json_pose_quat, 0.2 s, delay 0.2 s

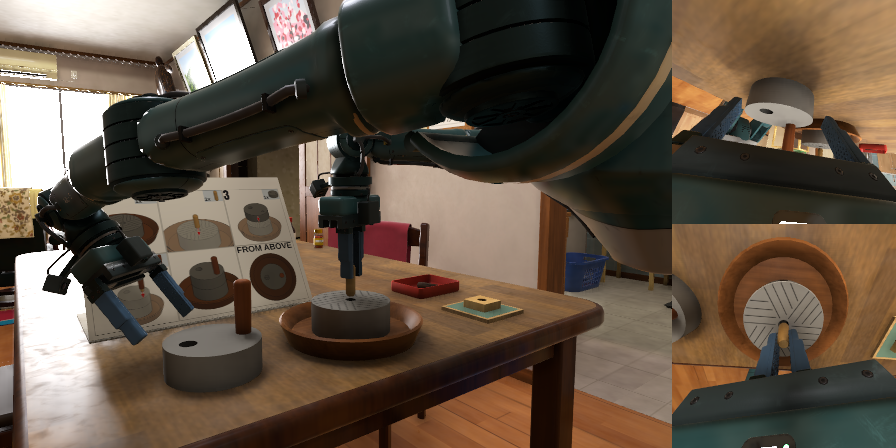R 461 28 832, 0 -1 -100, 31 -95 1, 15. L 518 314 788, -47 -45 -76, 69 -72 0, 110. Base. Camera -124 472 978, 81 -58 -10, -58 -82 -1
{"right": {"position": [0.461, 0.028, 0.832], "rotation": [0.006, 0.988, 0.155, 0.001], "gripper": 0.015}, "left": {"position": [0.518, 0.314, 0.788], "rotation": [0.131, 0.869, 0.351, -0.323], "gripper": 0.110}, "base": [0.000, 0.000, 0.000]}

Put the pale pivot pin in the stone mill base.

{"right": {"position": [0.460, 0.027, 0.812], "gripper": 0.000}}
